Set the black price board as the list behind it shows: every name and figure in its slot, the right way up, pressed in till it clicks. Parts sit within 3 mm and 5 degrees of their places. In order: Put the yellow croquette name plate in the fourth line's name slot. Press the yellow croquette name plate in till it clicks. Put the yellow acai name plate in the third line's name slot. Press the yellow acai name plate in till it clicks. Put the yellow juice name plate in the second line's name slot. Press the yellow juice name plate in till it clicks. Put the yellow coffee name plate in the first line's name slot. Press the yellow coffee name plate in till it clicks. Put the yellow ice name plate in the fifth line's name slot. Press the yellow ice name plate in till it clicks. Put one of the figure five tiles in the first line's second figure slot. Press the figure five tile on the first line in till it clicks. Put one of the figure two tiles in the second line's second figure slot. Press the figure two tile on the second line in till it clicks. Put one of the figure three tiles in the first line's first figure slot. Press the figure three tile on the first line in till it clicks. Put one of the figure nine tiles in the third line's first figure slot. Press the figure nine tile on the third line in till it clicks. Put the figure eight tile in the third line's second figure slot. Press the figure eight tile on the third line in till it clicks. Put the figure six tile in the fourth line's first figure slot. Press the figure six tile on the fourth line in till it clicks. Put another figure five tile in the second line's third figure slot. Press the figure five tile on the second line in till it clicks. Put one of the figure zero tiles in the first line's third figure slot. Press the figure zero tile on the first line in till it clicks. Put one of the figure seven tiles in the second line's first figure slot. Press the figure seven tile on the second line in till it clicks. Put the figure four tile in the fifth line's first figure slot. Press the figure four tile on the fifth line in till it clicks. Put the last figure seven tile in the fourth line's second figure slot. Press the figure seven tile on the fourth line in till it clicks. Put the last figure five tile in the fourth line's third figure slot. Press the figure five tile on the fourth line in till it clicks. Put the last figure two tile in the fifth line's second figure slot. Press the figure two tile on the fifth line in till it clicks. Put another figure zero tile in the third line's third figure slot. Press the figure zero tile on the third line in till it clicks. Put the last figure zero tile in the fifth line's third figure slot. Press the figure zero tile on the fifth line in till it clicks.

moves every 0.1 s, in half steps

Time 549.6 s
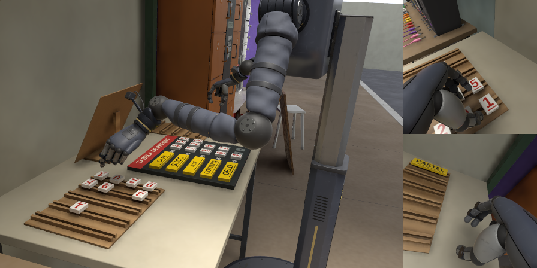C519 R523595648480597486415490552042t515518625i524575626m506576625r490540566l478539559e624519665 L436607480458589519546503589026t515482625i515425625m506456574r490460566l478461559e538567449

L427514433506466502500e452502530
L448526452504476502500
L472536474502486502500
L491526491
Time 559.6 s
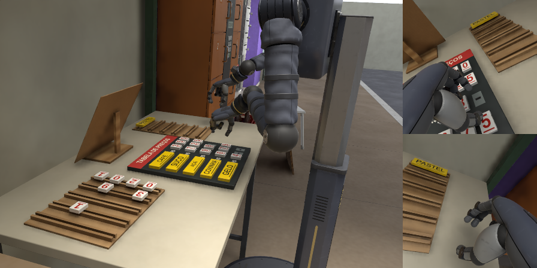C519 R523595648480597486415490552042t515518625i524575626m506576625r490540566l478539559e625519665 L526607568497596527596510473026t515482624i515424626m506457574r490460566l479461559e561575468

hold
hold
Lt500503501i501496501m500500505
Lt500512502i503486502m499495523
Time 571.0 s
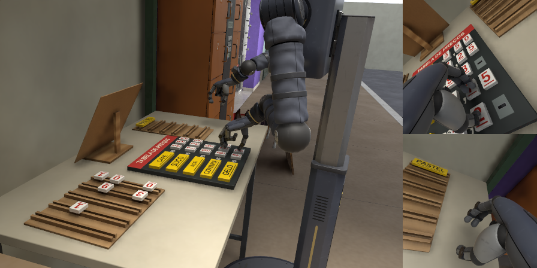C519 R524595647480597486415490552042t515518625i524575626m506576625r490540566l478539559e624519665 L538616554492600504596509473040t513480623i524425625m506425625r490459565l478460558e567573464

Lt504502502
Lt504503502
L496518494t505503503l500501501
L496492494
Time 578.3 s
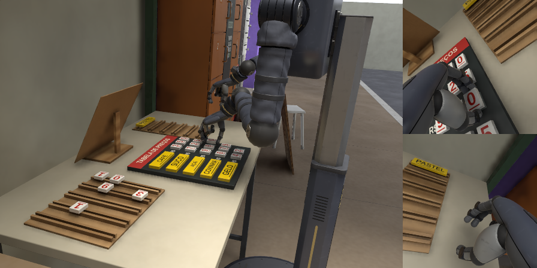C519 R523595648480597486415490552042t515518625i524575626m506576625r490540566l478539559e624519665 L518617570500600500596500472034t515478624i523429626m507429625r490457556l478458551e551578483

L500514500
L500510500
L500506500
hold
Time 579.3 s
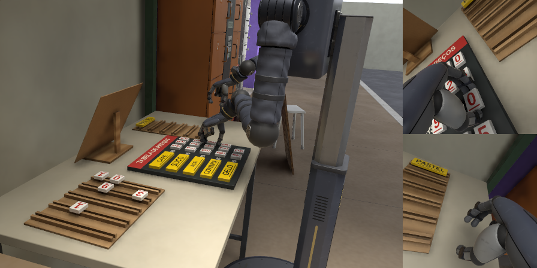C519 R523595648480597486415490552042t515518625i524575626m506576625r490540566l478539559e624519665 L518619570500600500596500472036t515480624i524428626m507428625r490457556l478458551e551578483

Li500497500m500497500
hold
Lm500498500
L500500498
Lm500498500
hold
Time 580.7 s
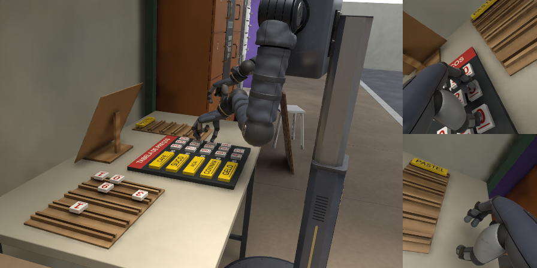C519 R523595648480597486415490552042t515518625i524575626m506576625r490540566l478539559e624519665 L511616573490599504596510473043t513482624i524425626m507424625r490460562l479461557e548577483

L502536496t502499501l500500502
Lt503500501r500500502
Lt504501502r500499501
Lr500499501
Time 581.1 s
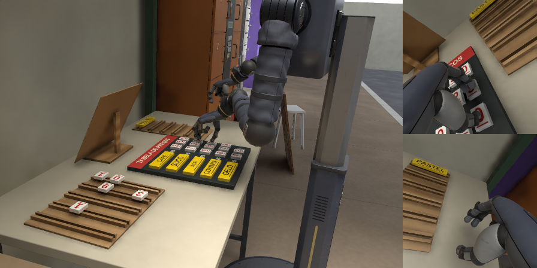C519 R524595647480597486415490552042t515518625i524575626m506576625r490540566l478539559e624519665 L512616573492600504596509472040t512480623i524425626m507424625r490460565l478461559e548577483

Lt505502502
L498520494t506502502
L498494494t506503502
L487470485500494504500t505504502
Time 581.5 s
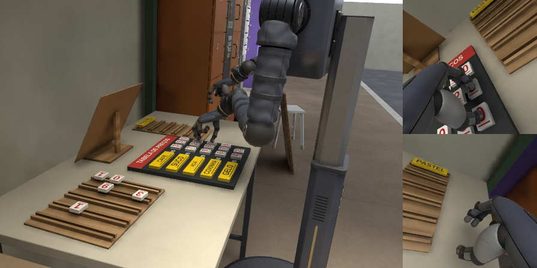C519 R524595647480597486415490552042t515518625i524575626m506576625r490540566l478539559e624519665 L512616572492600503596508473041t516481625i524425626m507424625r490460566l478461559e548578483

L473452468502484504500t501502500
L462456445504474504500t498499499e498496476
L452474429506468502500t497499499e497496464
L446490422506466502500e501496462
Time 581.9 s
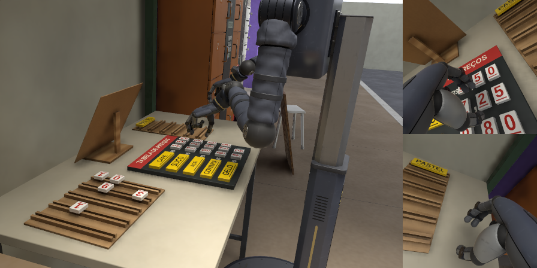C519 R524595648480597486415490552042t515518625i524575626m506576625r490540566l478539559e624519665 L503607561490599504599510490042t516482625i524425626m507424625r490460566l478461559e548577478

L444500422506464502500e505494463
L444502424506464500500e504494468
L444500426506464500500e502494472
L444500424504464502500e500494474
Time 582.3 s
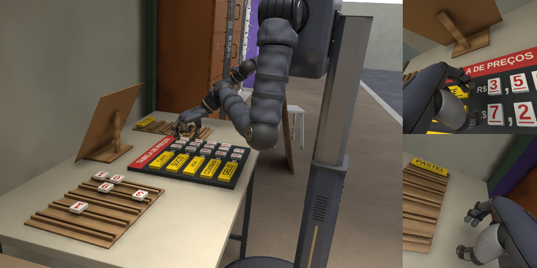C519 R523595648480597486415490552042t515518625i524575626m506576625r490540566l478539559e625519665 L491607545489599506598510517043t515482625i524425626m507424625r490460566l478461559e549576470

L444500422504464502500e500494478
L446502422506464500500e500496480
L446502424506464500500e497496482
L444500426506464502500
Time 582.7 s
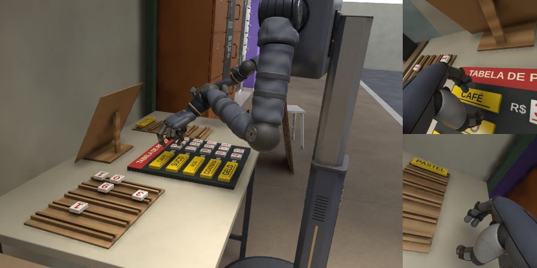C519 R523595648480597486415490552042t515518625i524575626m506576625r490540566l478539559e624519665 L479607528487599508589509544043t515482625i524425626m507424625r490460566l478461559e548575466

L444500424504464502500
L444502424504466502500
L444502424506464502500e485496493
L444500424506464500500
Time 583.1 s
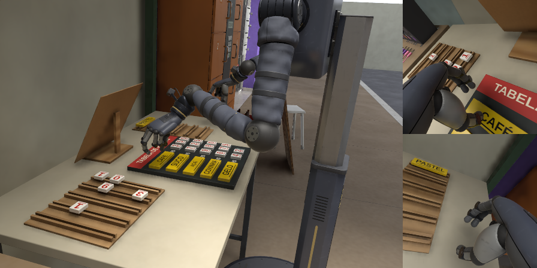C519 R523595648480597486415490552042t515518625i524575626m506576625r490540566l478539559e624519665 L466608511484598508574507567043t515482625i524425626m507424625r490460566l478461559e546574464

L444500424506464500500
L444500424506464502500
L446500424504466502500e472498502
L446502424504466502500e466496503
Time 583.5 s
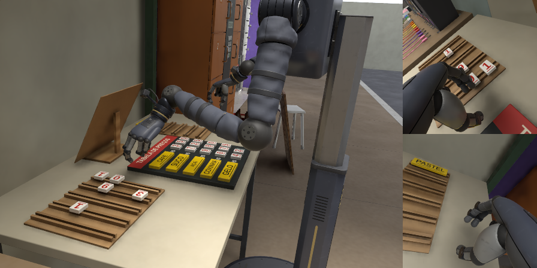C519 R523595648480597486415490552042t515518625i524575626m506576625r490540566l478539559e624519665 L454608494482598508554503584043t515482625i524425626m507424625r490460566l478461559e542574464

L446510426506464502500e464494507
L455520439504470500500
L471534462502482500500
L487532481500492502500
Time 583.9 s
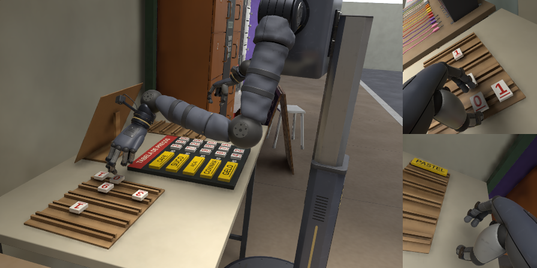C519 R523595648480597486415490552042t515518625i524575626m506576625r490540566l478539559e624519665 L444612481480598508535500594043t515482625i524425626m507424625r490460566l478461559e536573466

L498514494
L502502500500500500500
hold
hold
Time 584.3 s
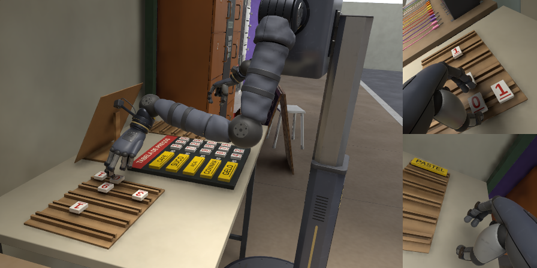C519 R524595648480597486415490552042t515518625i524575626m506576625r490540566l478539559e624519665 L444614480480598507534500594043t515482625i524425626m507424625r490460566l478461559e536573466

L500506500500496500500
L500510502500492500500
L500516502
L502520500
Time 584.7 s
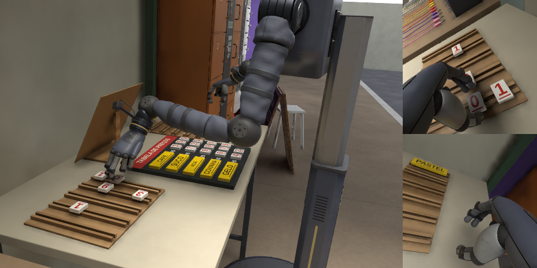C519 R523595648480597486415490552042t515518625i524575626m506576625r490540566l478539559e624519665 L444616481479598507530500595043t515482625i524425626m507424625r490460566l478461559e535573468

L502520500
L500518500
L500510500
hold
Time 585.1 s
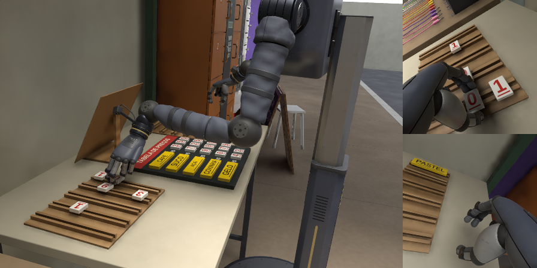C519 R524595648480597486415490552042t515518625i524575626m506576625r490540566l478539559e624519665 L444619481479598507530500595042t515482625i524425626m507425625r490460566l478461559e536573469

hold
L500504498m499499501
Lt500495500i500505500m499503501
L500506498i500506500m500504501
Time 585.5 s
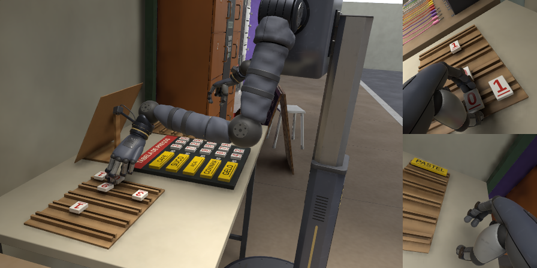C519 R524595648480597486415490552042t515518625i524575626m506576625r490540566l478539559e624519665 L444619481479598506531500595040t515481625i524426626m506426625r490460566l478461559e536574469

L500508498t500495500i500506500m500505500
Lt500499500i500501500m500501500
L500502500t500494499i500502499m500501499
L500478500t500489498i499504499m500502499r500500498l501500498
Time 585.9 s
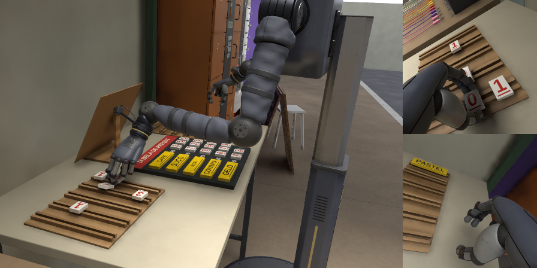C519 R524595648480597486415490552042t515518625i524575626m506576625r490540566l478539559e624519665 L444620481479598506530500595035t515479625i524429626m506429625r490460566l478461559e536574469

L504452504500502500500t501487497i499506499m500504499r500500497
L526440520500512500500t501490498i499505499l501500497e515498481
L551448538500522500500t501492499r500500497e534500473
L570468553500530500500r500500497l500500498e550502474
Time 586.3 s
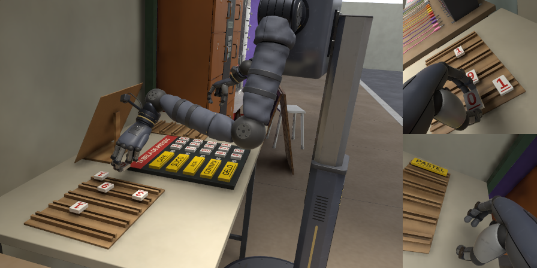C519 R523595648480597486415490552042t515518625i524575626m506576625r490540566l478539559e624519665 L449609485480598508539500592034t515478624i523429625m507429625r490460562l479461556e539573465

L581486562500534500500t501491498l500500498e560502475
L585498568502536500500t501489498i500506499r500500497l500500498e562498477
L585502568502536500500m499505499l500499498e558496477
L583502566500538500500r500499497l500499498e552494478
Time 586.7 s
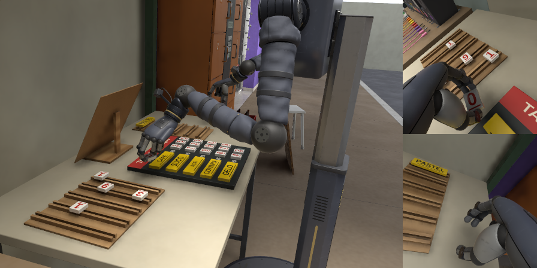C519 R523595648480597486415490552042t515518625i524575626m506576625r490540566l478539559e624519665 L468607499482598513562500579034t515478624i524429625m506429625r490460559l479460554e552573460

L583502566500538498500l500499498e544492479
L583502568502536498500t501491498i499505499m500504498l500499498e541490481
L585502566500536500500t501492498i499504499r499499499e537490481
L585502566500538500500m500503499l500499499e533490483
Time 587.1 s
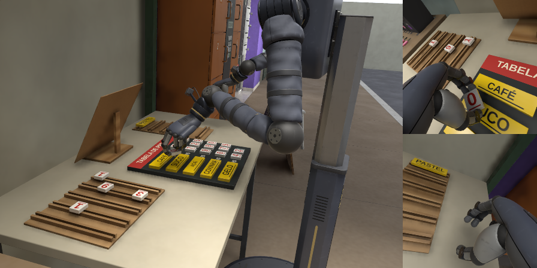C519 R523595648480597486415490552042t515518625i524575626m506576625r490540566l478539559e624519665 L487608514487598517581500559034t515478624i523429625m506429625r490459557l478459552e562571456

L583502566502538500500r500498499e527490488
L583502566502536500500t500492499e523492492
L583502566500536500500e520496498
L583500568500538498500e518498503
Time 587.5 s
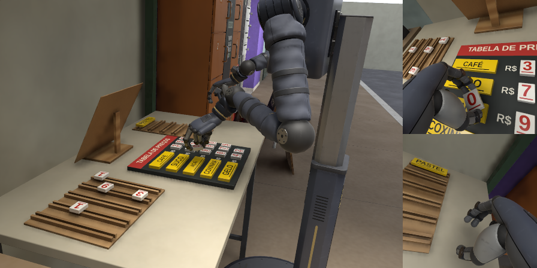C519 R523595648480597486415490552042t515518625i524575626m506576625r490540566l478539559e624519665 L505608529492598520594501534034t515478624i523429625m506429625r490457556l478458551e567570454

L583502568502538498500r499500500e514498505
L585502568502536500500e513500509
L585502566500536500500e513504513
L583502566500536500500e512506519
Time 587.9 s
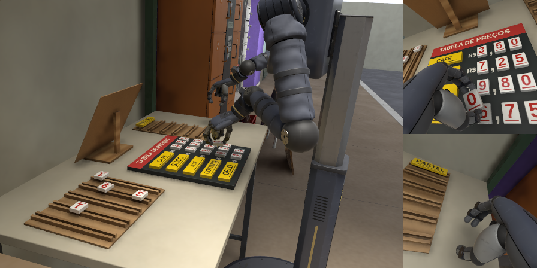C519 R523595648480597486415490552042t515518625i524575626m506576625r490540566l478539559e624519665 L524608544498598521600501506034t515478624i523429625m506429625r490457556l478458551e571570457

L583502568500538498500e508506521
L583506568502538498500e506508526
L577512562502534500500e504508526
L556524544500524500500
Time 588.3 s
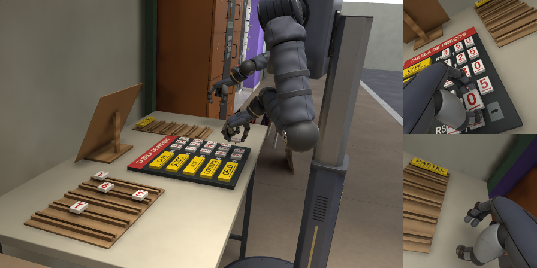C519 R523595648480597486415490552042t515518625i524575626m506576625r490540566l478539559e624519665 L543610558504598521598500479034t515478624i523429625m506429625r490457556l478458551e572572462

L532534524500514498500t501491498m500504499
L513526509t501492498m500503499
L502508502502502500500
Lt500492499
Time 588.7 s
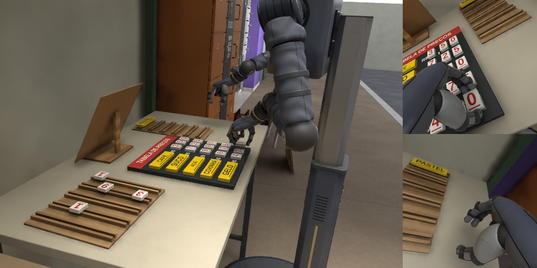C519 R523595648480597486415490552042t515518625i524575626m506576625r490540566l478539559e624519665 L547615562506598521596500472034t515478624i523429625m506429625r490457556l478458551e572572463

hold
L500502500
L498506502
L498512502
